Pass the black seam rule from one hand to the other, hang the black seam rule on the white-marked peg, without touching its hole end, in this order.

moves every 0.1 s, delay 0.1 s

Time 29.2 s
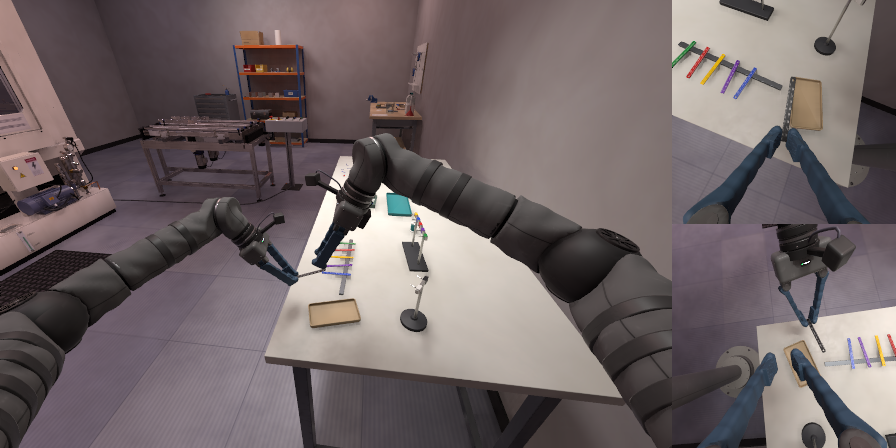C530 R491597372458591502508501600022e580556318 L477626386562579504509498400008e395583310

R492535506501501501500 L530490464501514481500
R496532503 L518494479501512483500
R499525502 L510497489501509487500
R500515501 L504498496500505492500
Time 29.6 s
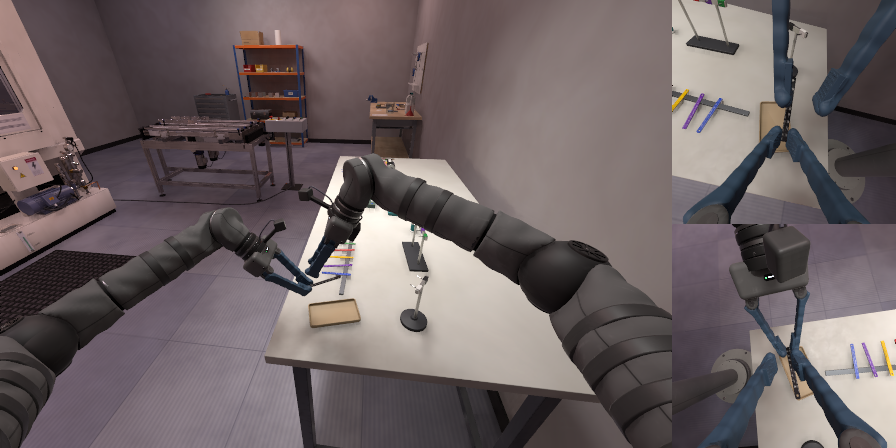C530 R488608374457590503508500600022e579562318 L486623375575565495495499400008e394590307

hold
hold
hold
hold
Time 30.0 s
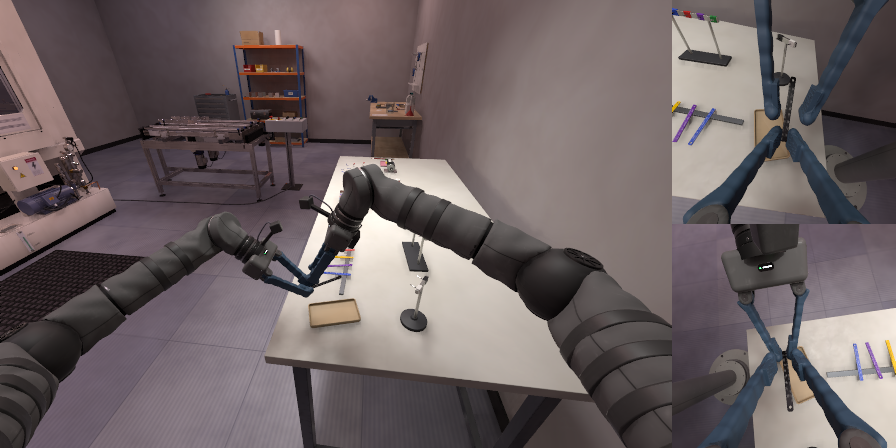C530 R488610374457590504508500600022e579563318 L487623374578562493491499400008e394591307

R502503499
R504506499
R506511499499500501500
R508514499
R508515499
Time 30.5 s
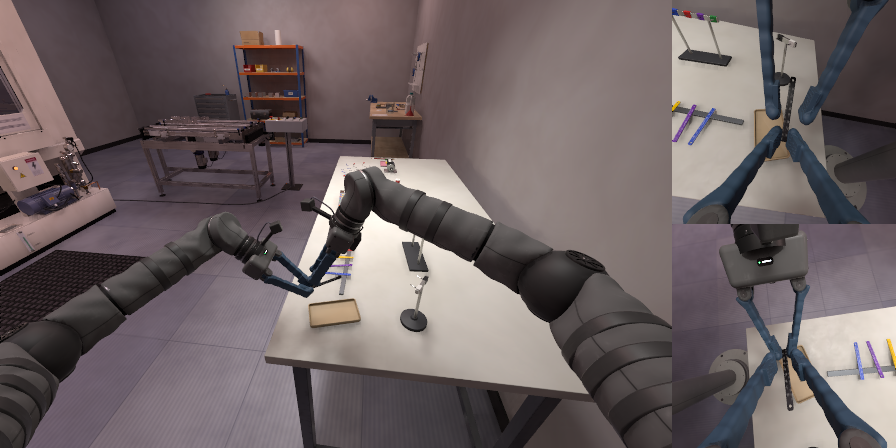C530 R490613374456590503508501600022e581565317 L487623374578562493491499400008e394591307

R507513499
R506510500
R504507500
hold
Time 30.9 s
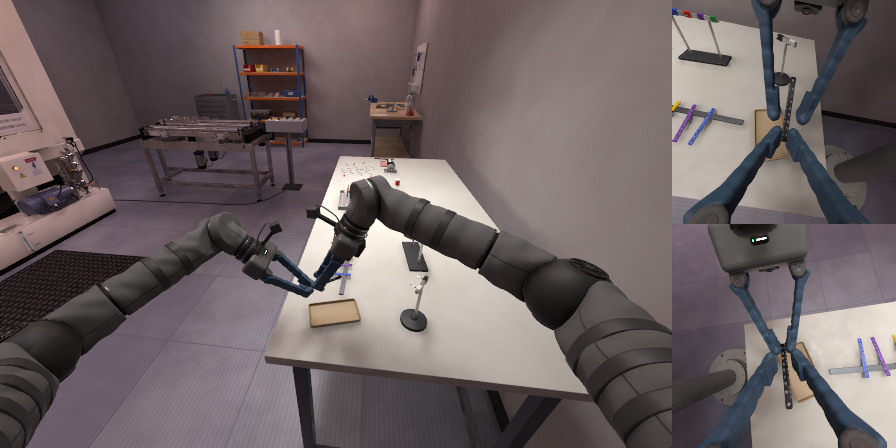C530 R492617374456590503508501600022e583568317 L487623374578562493491499400008e394591307

hold
hold
R500500500500500500478
hold
hold
